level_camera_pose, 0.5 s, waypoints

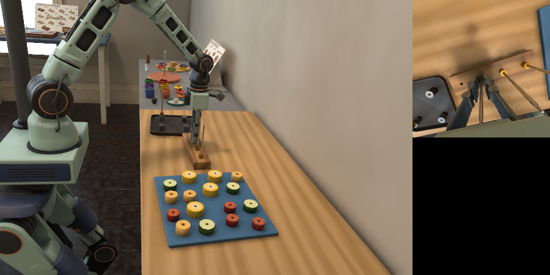R 4 520 1131, 0 100 0, 17 0 -98, 15. Base. Camera 578, 4 42 91, 100 -9 0
R501630533500600500517500402015 B500500500

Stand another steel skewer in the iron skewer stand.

R499618544500600500517500402009
